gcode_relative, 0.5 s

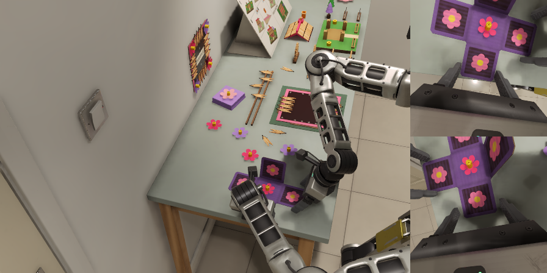R 353 -86 15, 45 -9 -89, -20 -98 0, 91. L 471 -8 15, -8 -40 -91, -98 19 0, 76. Base. Camera 381 715 1056, 20 -68 -70, -97 -21 -8

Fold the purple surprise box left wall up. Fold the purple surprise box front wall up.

T1 G91 G1 X0.0 Y0.0 Z0.0 A0.0 B0.0 C0.0 S73.0
T2 G91 G1 X-0.5 Y-0.8 Z8.1 A0.0 B0.0 C0.0 S73.0
